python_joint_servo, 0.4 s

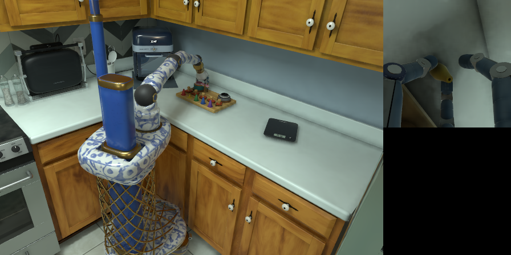R joints -3 70 -12 39 6 40 71, 838 -33 28, 52 -11 -85, 23 -94 27, 34, tips 0 -24 147, 23 13 147, -21 12 148. Torso joints 579. Base. Camera -1049 -700 795, 81 32 -50, 40 -92 4
arm.servo_j([-0.060, 1.224, -0.214, 0.673, 0.103, 0.703, 1.242])
arm.gripper.move(0.034)
arm.move_thumb(0.000, -0.024, 0.147)
arm.move_index(0.023, 0.013, 0.147)
arm.move_middle(-0.021, 0.012, 0.148)
torso.move(0.579)
base.move(0.000, 0.000, 0.000)

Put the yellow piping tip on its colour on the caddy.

arm.gripper.move(0.026)
arm.move_thumb(0.000, -0.018, 0.146)
arm.move_middle(-0.016, 0.010, 0.148)
